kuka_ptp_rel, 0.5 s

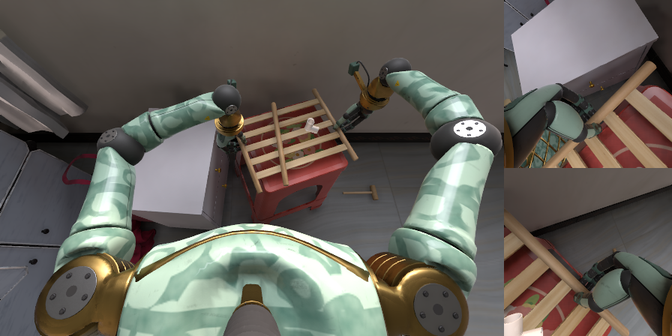R joints 102 37 53 52 119 73 -103, 472 -263 459, -21 61 -77, 26 -72 -64, 10, tips 13 26 104, 18 49 105, 4 49 105. L joints 79 18 99 88 79 97 -2, 414 32 460, 19 -54 -82, 27 -77 57, 10, tips 13 -28 104, 18 -50 106, 3 -51 105. Torso joints 248. Head 0 66. Camera 115 -2 965, 40 0 -92, 0 -100 0

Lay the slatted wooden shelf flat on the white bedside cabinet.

R: PTP_REL {A1 0.32, A2 0.15, A3 0.00, A4 0.32, A5 -0.07, A6 0.18, A7 0.15}
R: GRIP(0.0)
R: SET_thumb({thumb_x 1.1, thumb_y 0.8, thumb_z -0.1})
R: SET_index({index_x -0.2, index_y 1.3, index_z 0.6})
L: PTP_REL {A1 0.08, A2 0.04, A3 0.03, A4 -0.20, A5 0.06, A6 0.02, A7 -0.23}
L: GRIP(0.0)
